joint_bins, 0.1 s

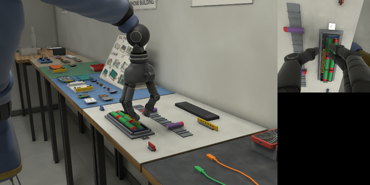R joints -1 131 11 125 -70 37 -37, 518 -489 65, 0 0 -100, -99 10 0, 24, tips 0 -23 176, 15 23 179, -15 23 179. Torso joints 371. Base. Camera -19 -1338 402, 51 82 -25, 84 -54 -3

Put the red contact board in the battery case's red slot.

128 128 128 128 128 128 128 38 128 128 128 128 128 128 128 128 128 128 128 128 128
